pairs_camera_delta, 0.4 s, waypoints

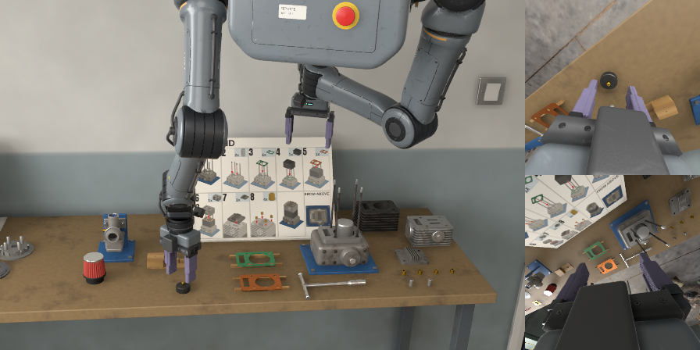R 122 -91 1798, -3 92 38, 97 12 -20, 94. L -204 244 1701, -3 92 38, -80 -25 55, 54. Base. Camera 927, 3 -92 -38

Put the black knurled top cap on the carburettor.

R: position x=-1 y=+0 z=+0 rotation rx=+0.0 ry=+0.0 rz=+0.1 | L: position x=+6 y=+9 z=-2 rotation rx=+0.1 ry=-3.7 rz=-1.5 | base forward=+0 left=+0 turn_left=+0.0
